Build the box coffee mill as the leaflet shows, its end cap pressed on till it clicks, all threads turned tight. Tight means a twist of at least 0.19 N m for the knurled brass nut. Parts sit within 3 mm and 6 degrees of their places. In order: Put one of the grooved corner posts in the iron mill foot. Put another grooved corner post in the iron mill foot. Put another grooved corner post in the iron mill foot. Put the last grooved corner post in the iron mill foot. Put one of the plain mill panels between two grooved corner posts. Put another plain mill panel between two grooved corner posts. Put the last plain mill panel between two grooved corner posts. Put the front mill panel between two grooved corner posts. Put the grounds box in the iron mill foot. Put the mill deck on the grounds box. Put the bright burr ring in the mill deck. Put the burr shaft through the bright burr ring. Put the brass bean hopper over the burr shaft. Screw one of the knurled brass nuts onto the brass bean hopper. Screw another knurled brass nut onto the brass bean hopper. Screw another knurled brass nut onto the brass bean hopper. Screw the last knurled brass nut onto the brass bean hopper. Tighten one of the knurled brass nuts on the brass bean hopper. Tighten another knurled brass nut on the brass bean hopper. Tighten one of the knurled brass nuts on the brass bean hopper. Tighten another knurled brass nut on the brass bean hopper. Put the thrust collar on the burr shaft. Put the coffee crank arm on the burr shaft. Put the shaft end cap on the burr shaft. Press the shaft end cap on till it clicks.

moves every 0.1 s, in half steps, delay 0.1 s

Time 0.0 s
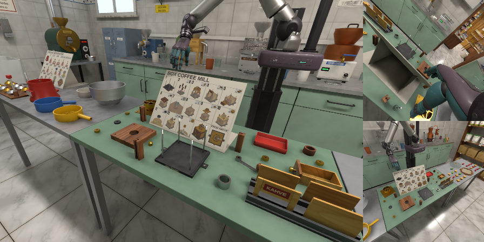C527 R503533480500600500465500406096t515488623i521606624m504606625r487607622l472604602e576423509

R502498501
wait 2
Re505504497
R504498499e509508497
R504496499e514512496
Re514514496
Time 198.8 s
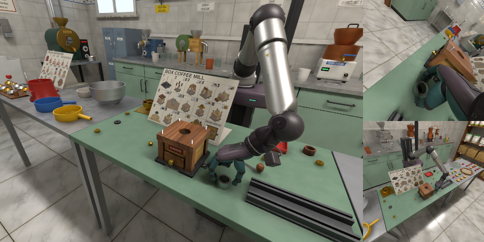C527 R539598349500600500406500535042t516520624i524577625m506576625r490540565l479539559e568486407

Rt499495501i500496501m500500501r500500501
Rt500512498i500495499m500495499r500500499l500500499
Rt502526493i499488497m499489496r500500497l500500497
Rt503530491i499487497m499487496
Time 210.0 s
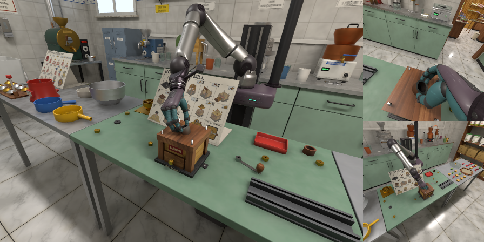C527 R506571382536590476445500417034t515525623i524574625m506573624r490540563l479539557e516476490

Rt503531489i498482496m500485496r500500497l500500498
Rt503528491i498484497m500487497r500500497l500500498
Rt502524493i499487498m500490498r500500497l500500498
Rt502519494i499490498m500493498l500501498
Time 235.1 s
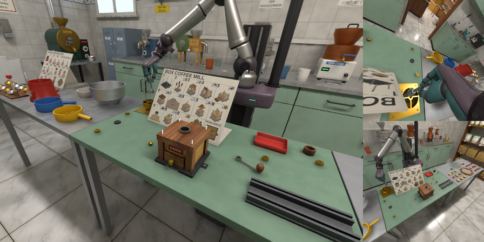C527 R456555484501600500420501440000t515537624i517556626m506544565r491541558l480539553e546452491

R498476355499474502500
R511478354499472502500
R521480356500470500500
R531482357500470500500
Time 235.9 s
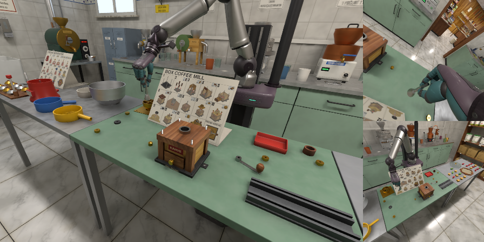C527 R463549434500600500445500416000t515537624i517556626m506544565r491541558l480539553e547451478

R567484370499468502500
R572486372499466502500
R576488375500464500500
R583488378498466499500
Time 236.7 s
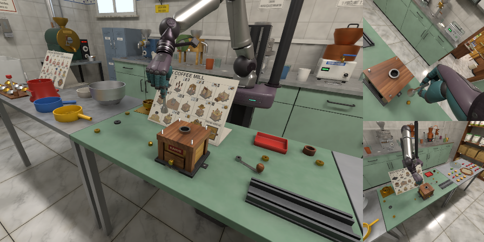C527 R491546391500600500483500402000t515537624i517556626m506544565r491541558l480539553e551450468

R607510427500466500500
R580526454500474500500
R550538476500484500500
R519534493
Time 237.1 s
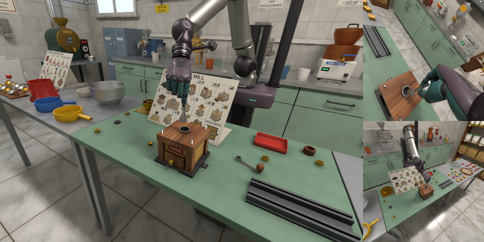C527 R506549381500600501499501400000t515537624i517556626m506544565r491541558l480539553e551450465

hold
R501504503498500499500
hold
hold
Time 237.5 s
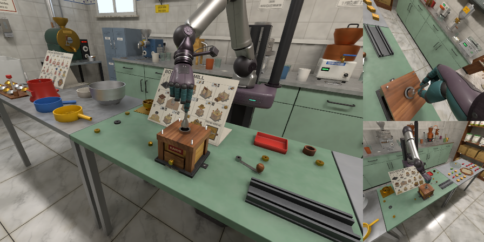C527 R507552381500600500501500400000t515537624i517556626m506544565r491541558l480539553e550451465

hold
hold
hold
hold
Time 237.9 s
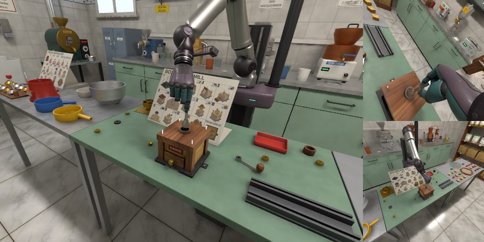C527 R507552381500600500500500400000t515537624i517556626m506544565r491541558l480539553e549451465

hold
R501496504
hold
hold
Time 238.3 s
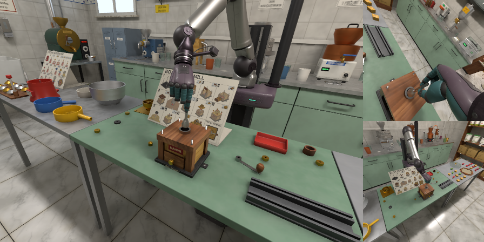C527 R507552381500600500500500400000t515537624i517556626m506544565r491541558l480539553e550451465

hold
hold
hold
hold
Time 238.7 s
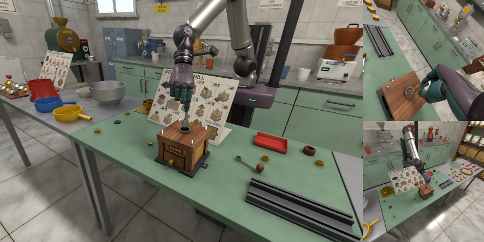C527 R507552381500600500500500400000t515537624i517556626m506544565r491541558l480539553e550451465

hold
R501504503494504498500
R499510504490508499500
R498514506490510499500
R498514506492508499500
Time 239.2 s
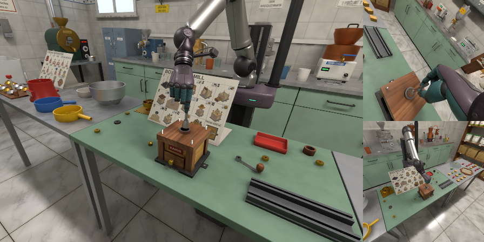C527 R507553381501600496497496400000t515537624i517556626m506544565r491541558l480539553e548451467

R499514504
R501516503496502499500
hold
R501504503
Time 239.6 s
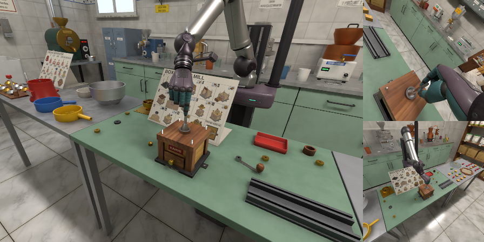C527 R507556381501600493495493400000t515537624i517556626m506544565r491541558l480539553e546452468

hold
hold
hold
R502488501
R502480501
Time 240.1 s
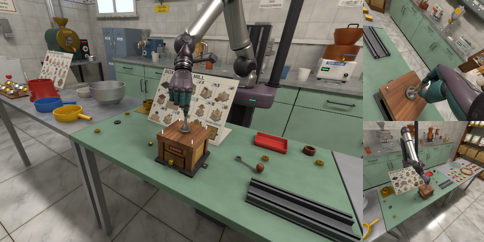C527 R507556381501600493495493400000t515537624i517556626m506544565r491541558l480539553e546452468

R500478500
hold
hold
R501498503
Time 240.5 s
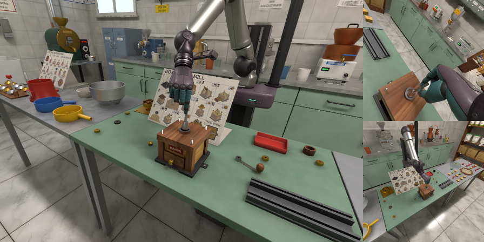C527 R507553381501600493495493400000t515537624i517556626m506544565r491541558l480539553e548451468

hold
hold
hold
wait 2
R498504499501496498500
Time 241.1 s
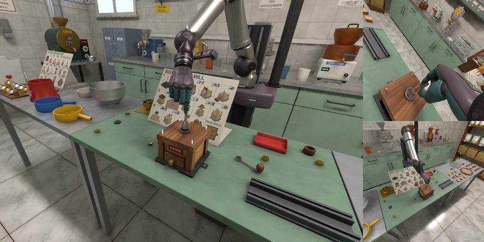C527 R507553381501600493495493400000t515537624i517556626m506544565r491541558l480539553e548451468

R496508499503492497500
R496512499
R498510499501494498500
R500512500
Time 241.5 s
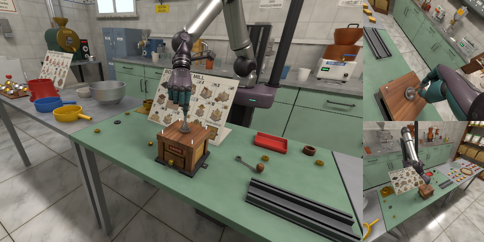C527 R506555381503600495499495400000t515537624i517556626m506544565r491541558l480539553e545453467

R501512503
R501508503500500500500
hold
hold
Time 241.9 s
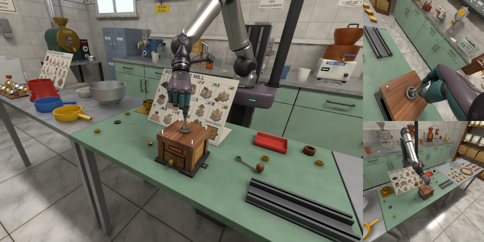C527 R506557381503600494499494400000t515537624i517556626m506544565r491541558l480539553e544454467

R502514501
R500526500
R501530503
R499522502
